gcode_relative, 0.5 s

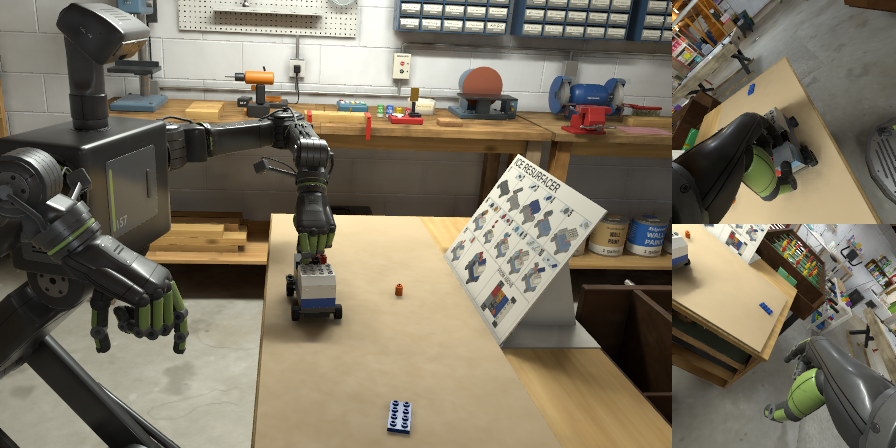R 357 -416 186, 1 0 -100, 96 26 1, 49, tips 15 3 125, 15 90 125, 6 43 74, -10 40 66, -22 39 59. L 402 96 87, -5 -3 -100, -41 91 0, 14, tips 17 -27 106, 17 -67 108, 7 -45 63, -10 -43 56, -22 -42 51. Base. Camera 710 -975 563, -21 92 -33, 97 24 5

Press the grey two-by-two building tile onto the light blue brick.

T1 G91 G1 X0.0 Y0.0 Z0.0 A0.0 B0.0 C0.0 S48.8
T2 G91 G1 X1.0 Y0.1 Z0.2 A0.0 B0.0 C0.0 S0.1
